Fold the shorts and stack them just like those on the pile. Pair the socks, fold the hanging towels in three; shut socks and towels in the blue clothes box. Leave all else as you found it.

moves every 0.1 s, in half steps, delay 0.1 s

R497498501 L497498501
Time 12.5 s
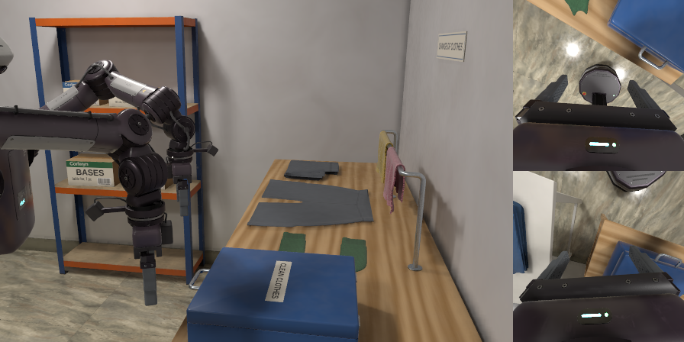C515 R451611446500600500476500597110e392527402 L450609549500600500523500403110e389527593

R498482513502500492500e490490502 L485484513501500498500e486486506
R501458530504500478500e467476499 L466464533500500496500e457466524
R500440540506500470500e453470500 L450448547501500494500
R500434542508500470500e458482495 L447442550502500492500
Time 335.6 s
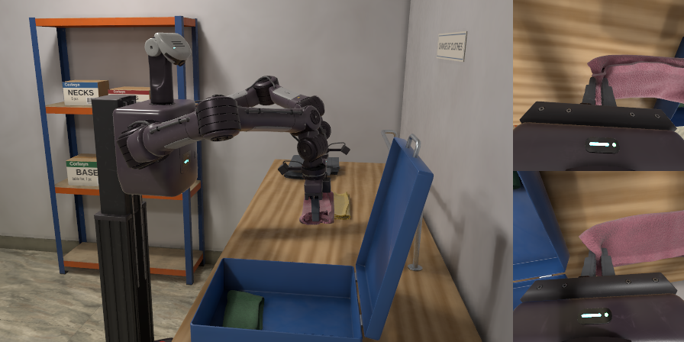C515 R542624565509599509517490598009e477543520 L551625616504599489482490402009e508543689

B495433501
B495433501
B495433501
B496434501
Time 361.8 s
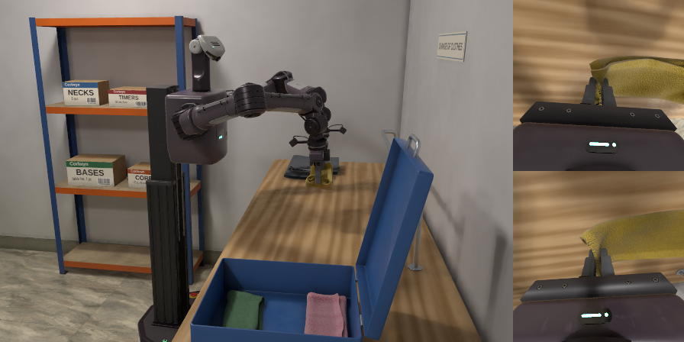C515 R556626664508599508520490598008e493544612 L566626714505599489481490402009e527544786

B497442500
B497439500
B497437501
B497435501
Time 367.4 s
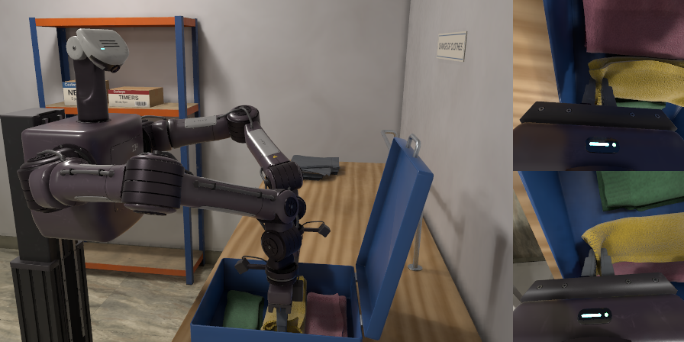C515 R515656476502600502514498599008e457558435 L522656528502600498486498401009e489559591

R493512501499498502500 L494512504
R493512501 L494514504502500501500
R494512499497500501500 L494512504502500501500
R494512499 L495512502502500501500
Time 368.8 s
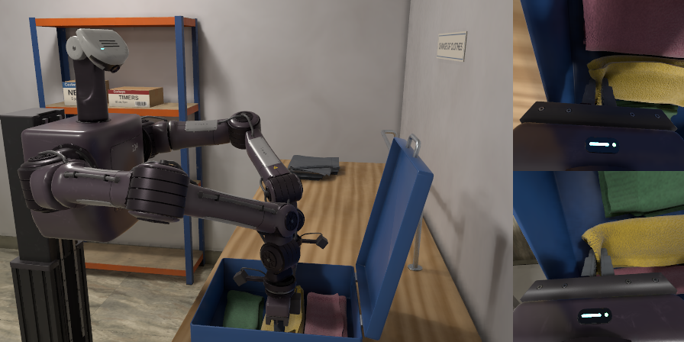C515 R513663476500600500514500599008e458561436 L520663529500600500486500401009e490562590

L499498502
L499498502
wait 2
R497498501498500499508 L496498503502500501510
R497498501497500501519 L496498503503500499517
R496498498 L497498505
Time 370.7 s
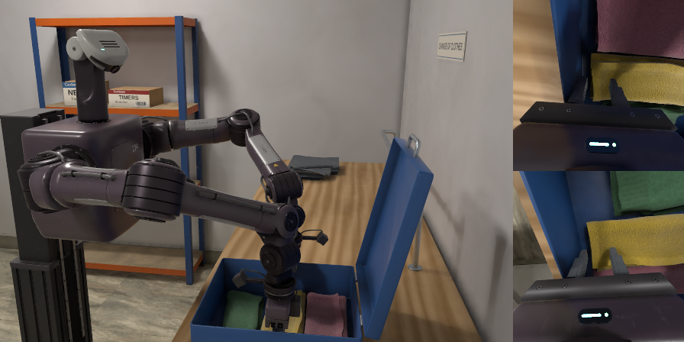C515 R512662472500600500514500599040e457560434 L521662533500600501486501401039e489561593

R497460501500500500503 L497460501500500500503
R496450503 L497452501
R496448503 L497448501
R497466501 L497466501
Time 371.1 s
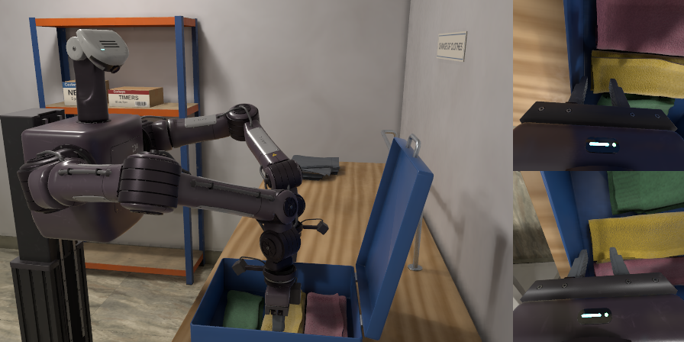C515 R512653472500600500514500599040e456556433 L521653533500600500486500401039e489557594

Re503490508
hold
hold
hold
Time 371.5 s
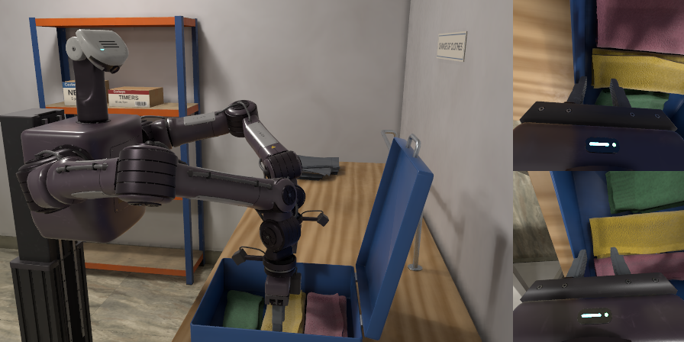C515 R512649472500600500514500599043e455553433 L521649533500600500486500401042e488555595

hold
hold
R497492501e505496504 L497492501e501490494
R497480501e505484504 L497480501e501478494
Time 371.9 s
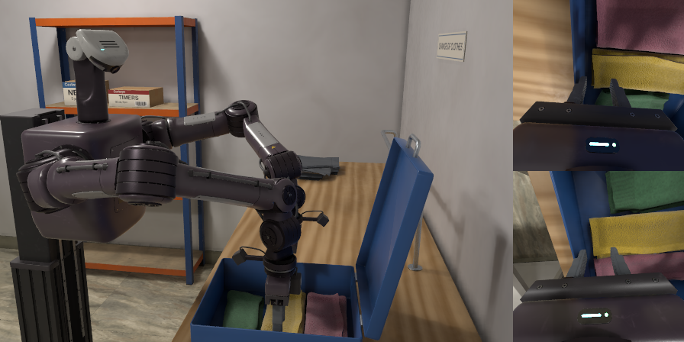C515 R512649472500600500514500599043e455553433 L521649533500600501486501401042e488555595

R497466501e505472504 L497466501e501468494
R497456501e503462504 L496456503e501462494
R497448501e503456504 L497448501e500456496
R497446501e503456504 L497446501e500456496
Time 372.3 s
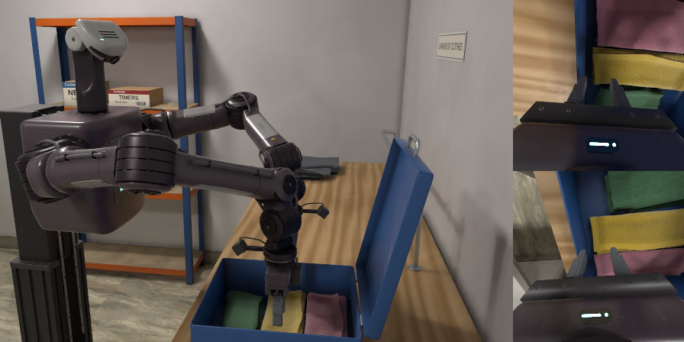C515 R512643472500600500514500599043e455547433 L521643533500600501486501401042e488547595

R498452499e505458504 L497452501e500458496
R498456499e504460506 L497456501e501460494
R499460502e504464506 L499460502e501464494
R497464501e505468504 L497464501e501468494
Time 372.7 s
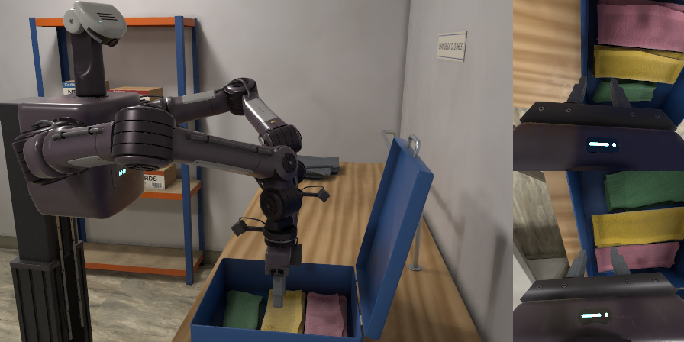C515 R512632472500600500514500599043e455537433 L521632533500600500486500401042e488537595

R497466501e505468504 L497466501e503468495
R497460501e505464504 L497460501e503464495
R497456501e505460504 L497456501e501460494
R497458501e505460504 L497458501e501462494
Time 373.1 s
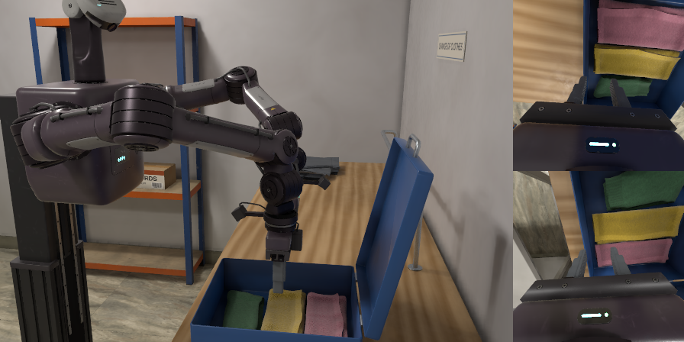C515 R512624472500600500514500599043e455528433 L521624533500600501486501401042e488529595

R497458501e505462504 L497458501e501462494
R497460501e505462504 L497460501e501462494
R497466501e506464505 L497466501e502466492
R497478501e506474505 L497478501e503476493
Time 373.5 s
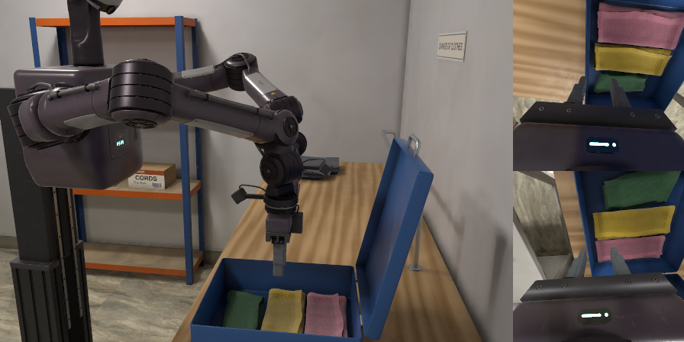C515 R512614472500600500514500599043e455519433 L521614533500600500486500401042e488520595

hold
hold
hold
hold
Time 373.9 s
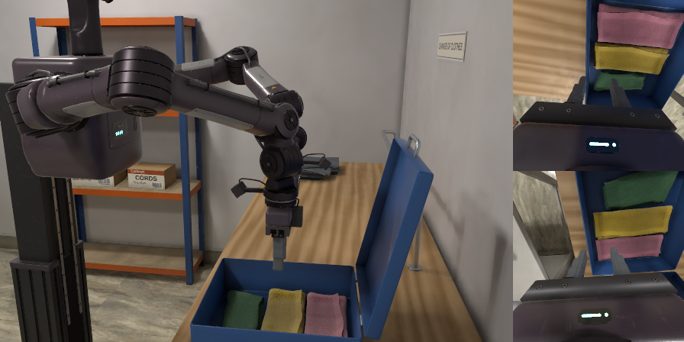C515 R512612472500600500514500599043e455516433 L521612533500600500486500401042e488517595

hold
R503478504495488493500 L496494522501508498500
R511460505491476487497 L493492541501516498503
R515452510490470484500 L493490547499518497500
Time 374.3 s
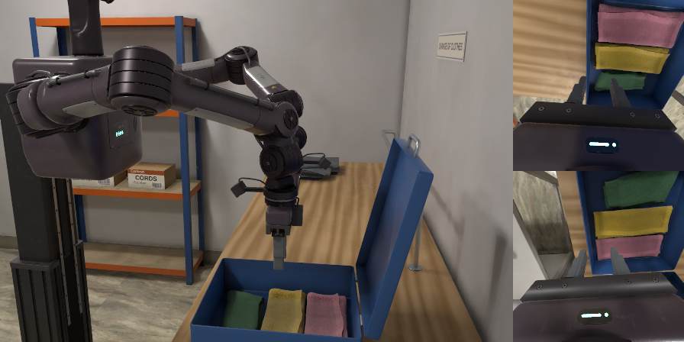C515 R513611472502600498511502599043e455515433 L521612535500600501484501401042e488516596

R514454511488470483500 L494490548499518497500
R514454509488472483500 L494492548500520500500
R514456507490472484500 L493492546500520500504
R514456507490472484500e492472507 L494492544499518497500e485488535
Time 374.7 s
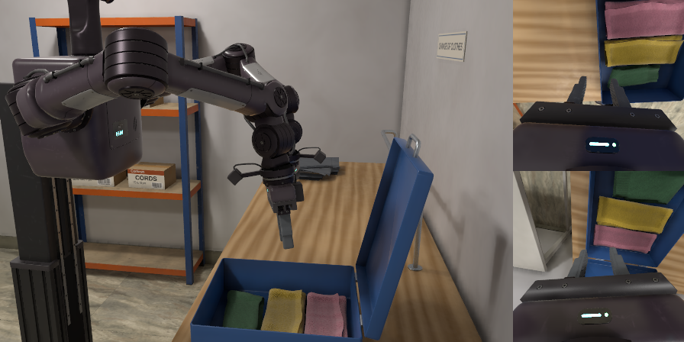C515 R516601474515599492489510599040e453508434 L520610545502600500470501405045e485514606

R514454507490472484500e491470509 L494492544499518497500
R514454509489472486500 L493490546501518498500
R514454509489472486497 L493490547501518498500
R515454510490472484500 L493492546501518498503
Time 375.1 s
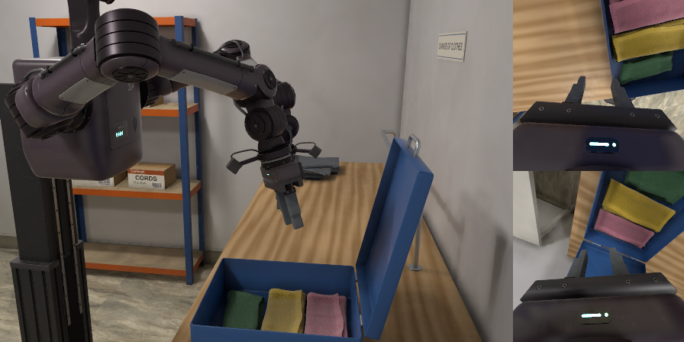C515 R520591476528595489470520593040e450502434 L519608555503600500457501410046e481512615

R515454510490472484496 L494492544501518498500
R514454507490472484500 L494492544501518498500
R516454508490472484500 L492492543499518497500
R527454513487476485500 L491492536501516498500
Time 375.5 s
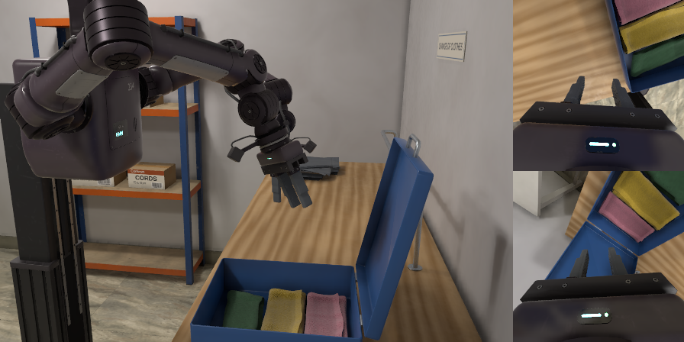C515 R524581478542590489454532583036e447497433 L518607565505600499444502417049e477511624

R539456517483480485497e511476537 L488496530501516498500
R546458520480480486500 L488498525501514498500
R546458520480480486500 L487498523501514498503e488492512
R544456519480482486500 L487496523501514498500e488494512
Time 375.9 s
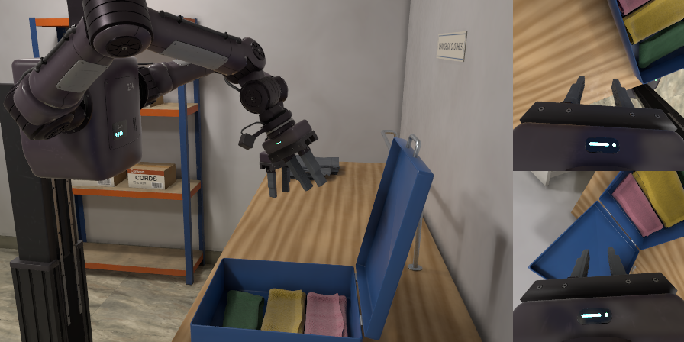C515 R532572482554583487444546569033e447492438 L516606572506600498435503424049e472511630

R543456516481482484497 L487496523501514498500
R543454516481480484500 L487496523501514498500
R542456518481480484500 L487496523501514498504
R544456519481482484500 L487496523503514499500
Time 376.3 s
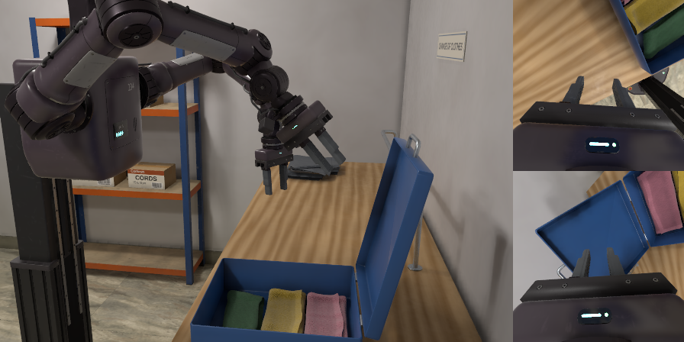C515 R543562486564575484441562552030e449489445 L514606577507600498427504432052e468511635

R544456519480482486500 L485498522503514499500
R544454519480480486500 L487498523501512498500
R544454519481480484496e506490529 L487496523500514500500
R542456518481482484500e505492531 L487496523500514500500
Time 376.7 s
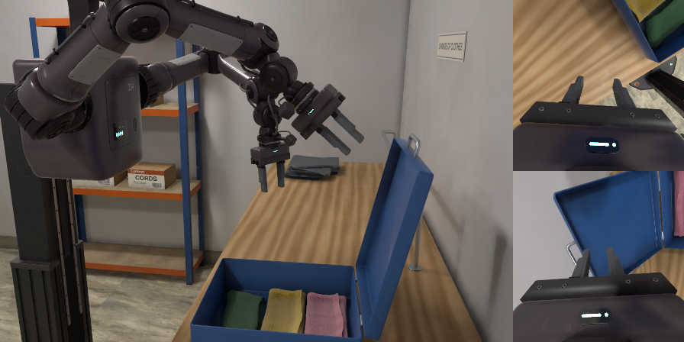C515 R553553491574565484442575533030e450487451 L512606583508600498420505440053e464512640

R541456520481480484495e507496528 L487496523501514498503
R541456520480480486500 L485496522501514498500
R540456517482482487500 L487496518503512499500
R522474509489490490500 L492498512503508499500
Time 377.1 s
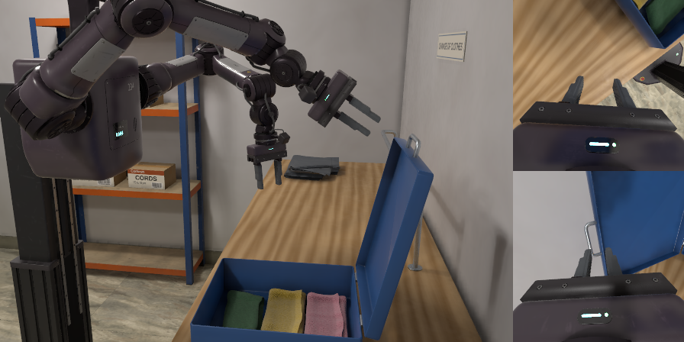C515 R564543496583554486448584513025e451485457 L509605588508600498414506449053e459514644

R504490500
hold
hold
hold
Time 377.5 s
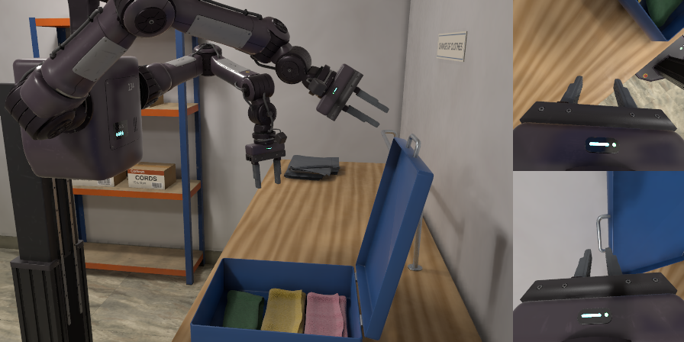C515 R567540497586549488451587506025e451485459 L509605590508600498412507453056e458514645

hold
hold
hold
R495500496 L497498496
L495498496
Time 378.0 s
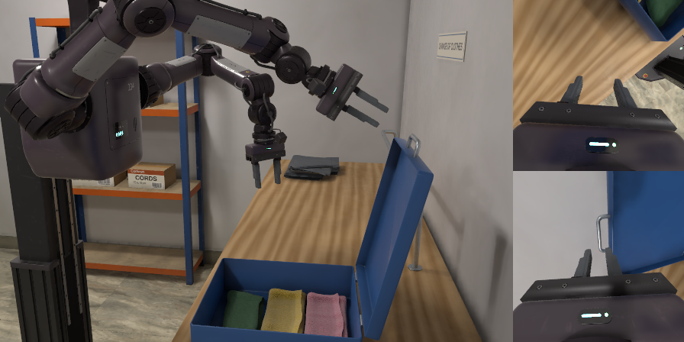C515 R567540497586549488451587506025e451485459 L508605590508600498412507453056e458514645

hold
hold
hold
R507506495
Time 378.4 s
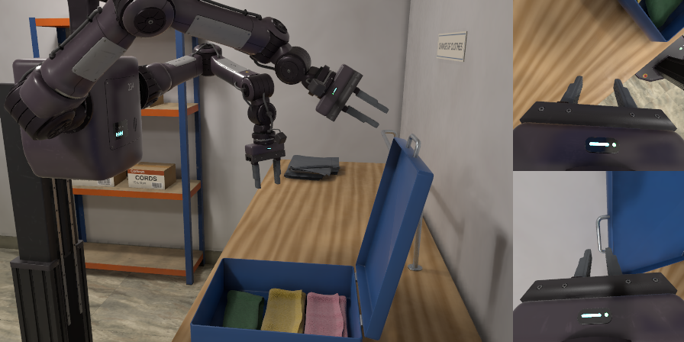C515 R567540497586549488451587506025e451485459 L508605589508600498412507453056e458514645

R519512489
R524516487502500501500
R523516489e522532495
R521514488e522534495
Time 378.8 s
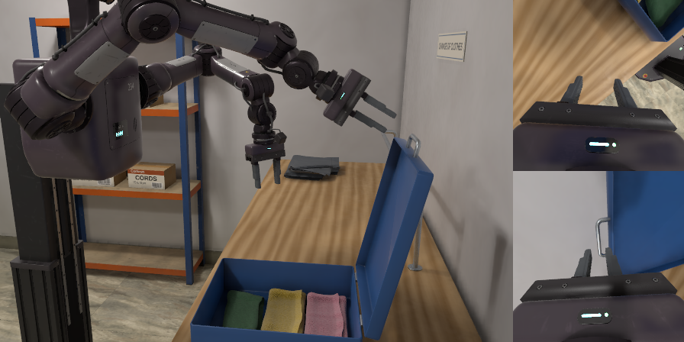C515 R572543495586550488451587507025e453487459 L508605589508600498412507453056e458514645

R520514487e518526504
R517510493
R513508495
R512508497
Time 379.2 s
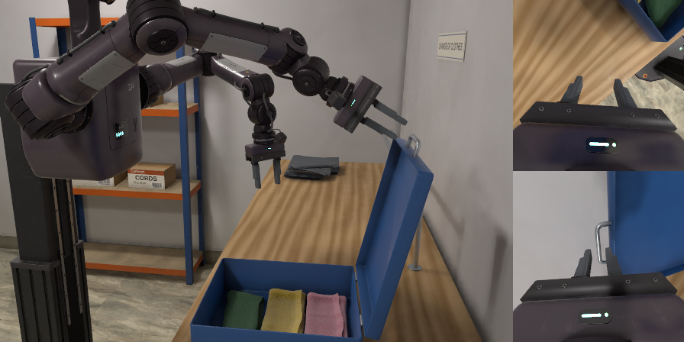C515 R577546493586550488450587507025e457492459 L508605589508600498412507453056e458514645

R513508495
R512508494
R512508494
R512506497
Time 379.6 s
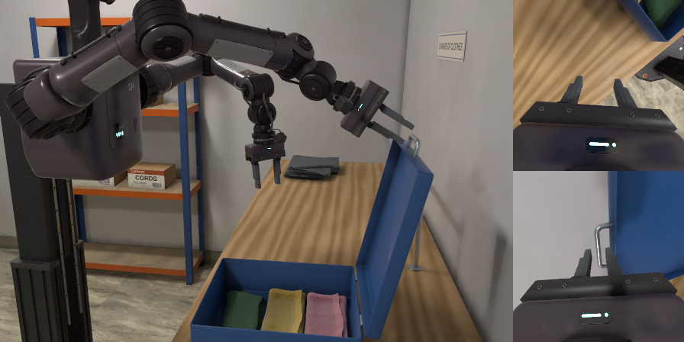C515 R580548493586550488450587507025e459495460 L508605589508600498412507453056e458514645

R512506497
R511508496e515526505
R512506494e514528503
R505504494e512520503
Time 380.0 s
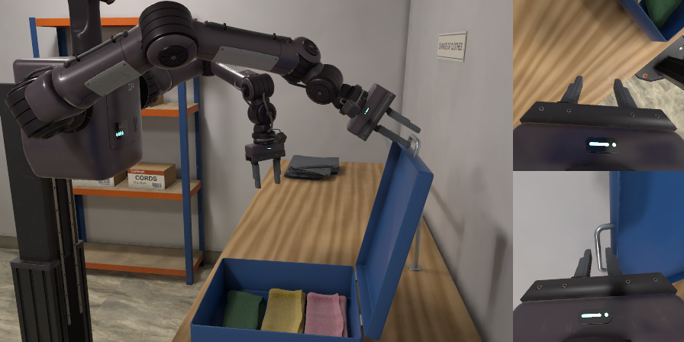C515 R584550493586550488450587507025e461498461 L508605589509600498412507453056e458514645

R499500497
R495498497500500500500
R495498497
hold
